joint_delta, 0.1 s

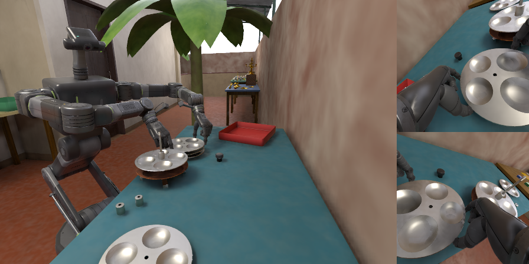R joints 94 -2 -93 95 -134 95 -61, 482 133 47, 6 19 -98, 95 -31 0, 49, tips 12 3 124, 14 92 126, 6 43 73, -10 40 64, -22 39 58. L joints 91 71 -88 101 88 -46 15, 539 309 46, -7 -20 -98, -95 31 0, 51, tips 13 -2 124, 14 -93 125, 6 -44 73, -10 -41 64, -22 -39 58. Torso joints 175. Base. Camera 1149 -514 407, -57 76 -30, 81 59 -3

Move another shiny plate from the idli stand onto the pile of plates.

R501514500520500503505502t503496501i501502500m500500501r500500501l501500501 L497501505484521498471501t502503501i501499501m500500501r500500502l500501500 B500500500
